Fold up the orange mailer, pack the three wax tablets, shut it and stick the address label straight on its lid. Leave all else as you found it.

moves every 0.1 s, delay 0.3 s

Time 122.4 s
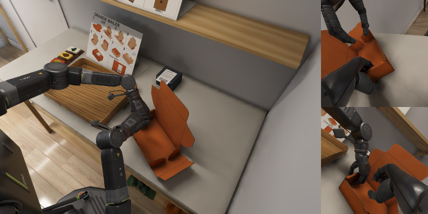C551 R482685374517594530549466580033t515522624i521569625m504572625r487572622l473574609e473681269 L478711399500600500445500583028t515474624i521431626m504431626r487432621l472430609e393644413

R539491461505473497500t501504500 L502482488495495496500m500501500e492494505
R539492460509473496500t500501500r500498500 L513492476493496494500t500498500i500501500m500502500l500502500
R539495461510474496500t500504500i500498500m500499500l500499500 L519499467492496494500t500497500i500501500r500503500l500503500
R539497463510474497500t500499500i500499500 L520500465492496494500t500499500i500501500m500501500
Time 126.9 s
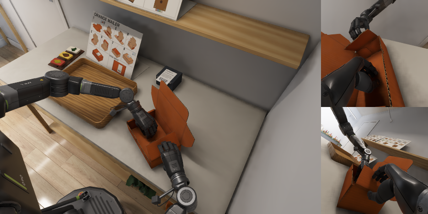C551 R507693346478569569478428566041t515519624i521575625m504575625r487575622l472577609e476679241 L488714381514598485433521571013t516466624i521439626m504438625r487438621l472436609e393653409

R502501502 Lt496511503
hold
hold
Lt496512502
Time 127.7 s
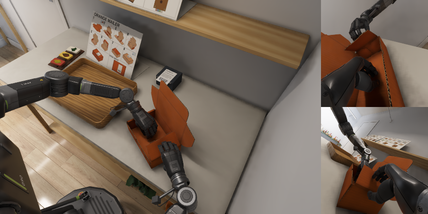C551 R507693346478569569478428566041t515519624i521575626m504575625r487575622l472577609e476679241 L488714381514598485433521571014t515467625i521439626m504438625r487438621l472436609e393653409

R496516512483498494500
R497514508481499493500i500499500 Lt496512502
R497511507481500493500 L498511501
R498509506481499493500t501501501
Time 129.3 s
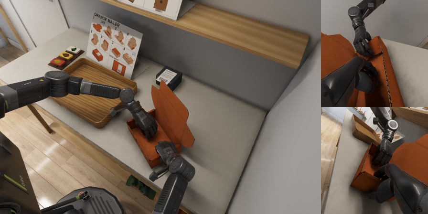C551 R506711351492598519461479590035t515522624i521570625m504572625r487572622l472572609e488668253 L488714380514598485433521571015t515468624i521439626m504438625r487438621l472436609e393653409

R500506501495498498500t500512498i500496500m500497500l500499500
R500506501496498498500t500512498i500495500m500497500l500499500
R500505501496498498500t500513497i500494499m500496500l500498500
R500505500496498499500t500514496i500493498m500495499l500497500 Lt497512502
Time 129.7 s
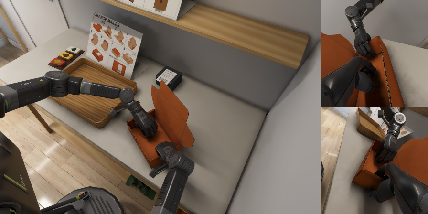C551 R507713350496600509458490590025t516528623i521567624m504569624r487570621l472569609e490666256 L488714380514598485433521571015t515468624i521439626m504438625r487438621l472436609e393653409

R500504499497498499500t500515496i499492498m500495499r501499500l500497500
R500504499497498499500t500515496i499492498m500495499 Lt497511502
R500504499t500515496i500491498
R500503499498499500500t500515495i500490497m501494498r500499500l500498500
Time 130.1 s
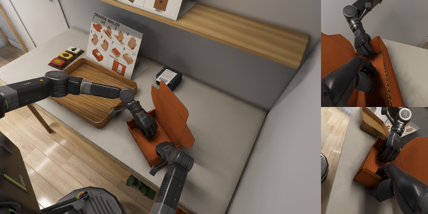C551 R507714349499600503456497590019t516532622i521564624m504566624r487569621l472567609e491664258 L488714380514598485433521571015t515468624i521439626m504438625r487438621l472436609e393653409

Rt500516495i500489497m501494498
Ri500488497m501493498r500498500l500498500
Rt500516494i500488496m500493498
Rt500518494i499487496m500493498r500498500l500498500
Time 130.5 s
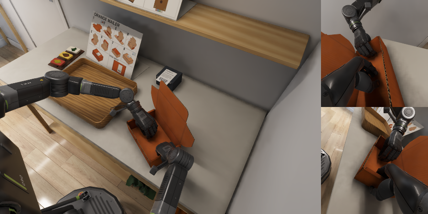C551 R508714348500600500454500589013t516536622i521563624m504565624r488568621l472565609e491664258 L488714381514598485433521571014t515467624i521439626m504438625r487438621l472436609e393653409

Rt500519493m500492497r500498500
Rt500520492i499486495
Rt500521492i500485495m501491497r500498500l501498500
Rt500522491i500485494r500498500
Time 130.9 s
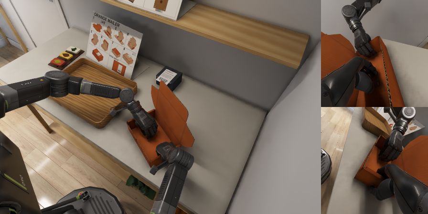C551 R508714348500600500454500589011t516536622i521561624m504563624r488566621l472563609e491663258 L488714381514598485433521571014t515467624i521439626m504438625r487438621l472436609e393653409

Rt501523490i500485494r500498500l501498500
Rt501524490i499485494m500491497r500498500l500498499 Lt496511502
R498502502t501524489i499484493m500491496r500497499
hold
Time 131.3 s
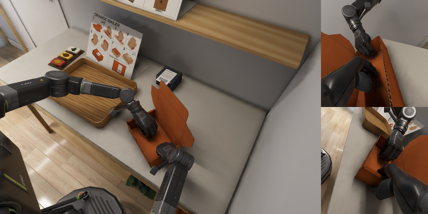C551 R508714348500600499454501589007t516538622i521559624m505560624r488563621l473562609e491663258 L488714381514598485433521571014t515468624i521439626m504438625r487438621l472436609e393653409

Rt501524489
Rt499518493i500490496m500493497r500499500l501499500 L498501501t496514502i500497500m500497500r500497500l500498500
Rt498512496i500493498m500495498r500500501 L498479501t496515501
Rt498508498i500495498 L498457502t497517501i500495500m500495500r500495500l500495500e494477515
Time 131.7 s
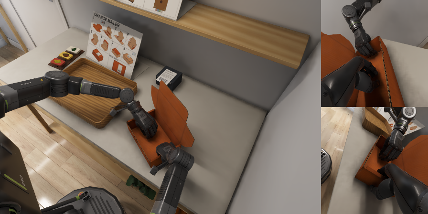C551 R508714348500600499454501589005t516539622i521558624m504560624r488561620l472561609e491663258 L488714381514598485433521571014t515468624i521439626m504438625r487438621l472436609e393653409

Rt497506498m500496498 L499445500t501501499e495470516
Rt497505499m500497499l499500500 L498452499t503494499i500497500m500497500r500497500l500496500e497475511
Rt498504499i500497499m500498499r500499500 L499464498t503494499i500497500m500497500r500497500l500496500e498482507
R499501499501500500500 L499478499499495499500t502497499
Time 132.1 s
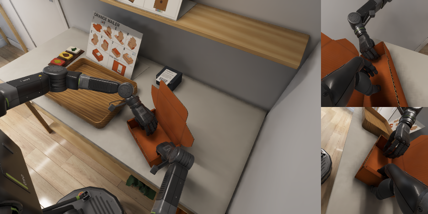C551 R508715349500600499454501589007t515537623i521558624m504559624r488562621l473561609e491664258 L488703381514598485433520572034t511483626i521434626m504434625r487434621l472432609e391649412

L497491496497485496500t501499500i500498500
Rt500505499m500498500 L495497494496478494500
Rt500504499i499498500 L493499490497480494500
L494499489497483494500
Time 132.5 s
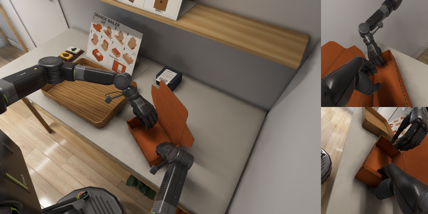C551 R508715349500600500454500589008t514536623i521558624m504559623r488561621l472561609e491664258 L487690381516598485430522568031t514477624i521431626m504431625r487430621l472428609e390640417

L495500488497484495500
Ri500497499m500497499l501500500 L495501485497485496500
L495500484497485496500
L495500483497485496500
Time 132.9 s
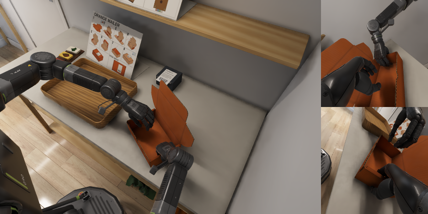C551 R508715349500600500454500589009t514536623i520559624m504560624r488561621l472561609e491664258 L486690377529595487416531544031t515476625i521430626m504431626r487430621l472427609e381638421

L495500484497484495500
Rt501504499l500501500 L495501478497480494500
L495502472496475493500
L497501468496472491500
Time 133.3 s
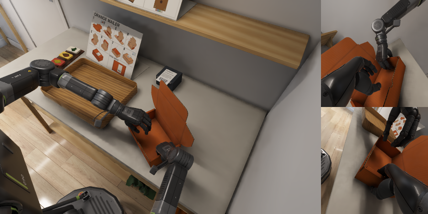C551 R508715349500600500454500589008t514536623i521558624m504559624r488561621l473561609e491664258 L484690371536593490411538524031t515476625i521430626m504431626r487430621l472427609e376646419

L500501467496471491500
L506503467496473492500
L511505467496476494500
L517510469498485496500e523522451
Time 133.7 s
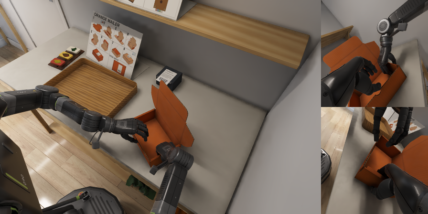C551 R508715349500600500454500589008t514536623i521558624m504559624r488561621l473562609e491664258 L483691359548588499413548489031t515476625i521430626m504431626r487430621l472427609e374670405

L520515470e522510466
L516513480
L508507489
L502502497
